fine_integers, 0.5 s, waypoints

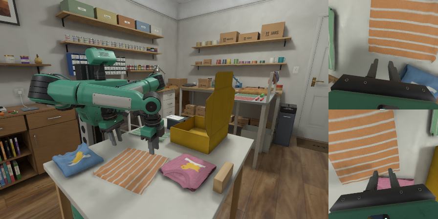R 692 -151 78, -8 13 -99, -20 97 14, 29. L 487 -192 68, 7 16 -99, 19 -97 -14, 29. Base. Camera 1094 -590 401, -60 76 -25, 78 62 0
69173,-15132,7757,3107,-30544,-2135,2903,48662,-19231,6834,-29762,-2754,-1219,2904,0,0,0

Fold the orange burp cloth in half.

72617,-19124,7929,3477,-30705,-2,3203,52566,-23679,6826,-31054,-3332,-1517,3204,-11,15,2
